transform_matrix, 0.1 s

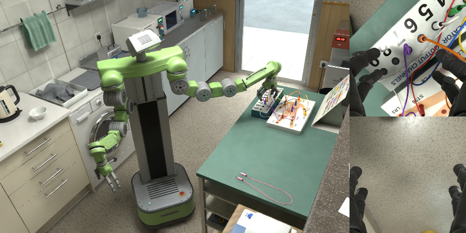R 396 -341 819, -2 3 -100, 87 48 0, 126, tips 18 -74 147, 18 74 147, -18 74 147, -18 -74 147. L 101 805 930, -21 1 -98, 4 100 0, 79, tips 19 48 147, 18 -47 146, -18 -48 147, -18 48 147. Base. Camera 1725 -204 2111, -80 17 -57, 27 96 -9
right matrix: -0.484 0.875 -0.018 0.396 0.874 0.485 0.031 -0.341 0.036 -0.001 -0.999 0.819; gripper: 0.126; thumb: 0.018 -0.074 0.147; index: 0.018 0.074 0.147; middle: -0.018 0.074 0.147; ring: -0.018 -0.074 0.147
left matrix: -0.977 0.035 -0.211 0.101 0.035 0.999 0.008 0.805 0.211 0.000 -0.977 0.930; gripper: 0.079; thumb: 0.019 0.048 0.147; index: 0.018 -0.047 0.146; middle: -0.018 -0.048 0.147; ring: -0.018 0.048 0.147
base: 0.000 0.000 0.000

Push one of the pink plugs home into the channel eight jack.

right matrix: -0.484 0.875 -0.019 0.396 0.874 0.484 0.031 -0.341 0.037 -0.001 -0.999 0.818
left matrix: -0.975 0.035 -0.220 0.102 0.034 0.999 0.009 0.804 0.220 0.001 -0.975 0.936; thumb: 0.019 0.047 0.147; index: 0.018 -0.048 0.147
